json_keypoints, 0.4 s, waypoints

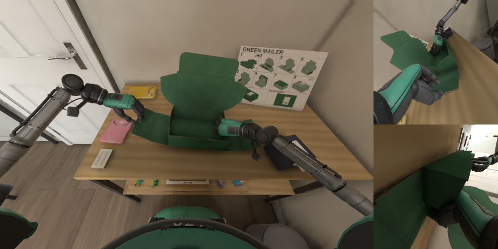R 513 -168 32, 82 0 -57, -7 99 -10, 0, tips 15 40 123, 20 53 126, 5 51 124, -12 47 120, -28 49 109. L 464 215 125, 2 -22 -98, -16 96 -22, 15, tips 15 -30 124, 21 -59 125, 4 -59 125, -13 -60 122, -28 -62 109. Base. Head 1 45. Camera 121 2 518, 63 1 -77, 1 -100 0
{"right": {"points": [414.4, -168.1, 100.4, 514.0, -178.1, 33.4, 512.7, -158.2, 31.5], "thumb": [15.4, 40.2, 123.5], "index": [20.3, 53.3, 126.3], "middle": [4.9, 50.7, 123.7], "ring": [-12.1, 46.9, 120.1], "little": [-28.1, 49.3, 109.3]}, "left": {"points": [461.8, 241.3, 242.5, 461.6, 231.7, 121.7, 467.1, 198.5, 129.2], "thumb": [15.3, -29.8, 124.2], "index": [20.7, -59.4, 125.3], "middle": [3.9, -59.1, 125.4], "ring": [-12.7, -59.6, 121.6], "little": [-27.8, -61.7, 109.3]}, "base": [0.0, 0.0, 0.000], "head": [0.012, 0.789]}

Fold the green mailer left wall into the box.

{"right": {"points": [412.5, -169.3, 87.9, 514.1, -179.0, 24.0, 512.8, -159.1, 22.0], "thumb": [19.8, 72.6, 105.8], "index": [19.3, 30.9, 115.8], "middle": [5.0, 45.3, 120.9], "ring": [-11.8, 45.1, 119.2], "little": [-28.0, 49.2, 109.3]}, "left": {"points": [471.1, 311.0, 187.2, 471.5, 281.5, 70.4, 471.1, 262.6, 76.9], "thumb": [18.1, -55.3, 114.2], "index": [20.1, -44.2, 119.5], "middle": [4.9, -50.7, 121.8], "ring": [-12.7, -60.1, 121.6], "little": [-27.8, -61.7, 109.4]}, "base": [0.0, 0.1, 0.000], "head": [0.009, 0.788]}
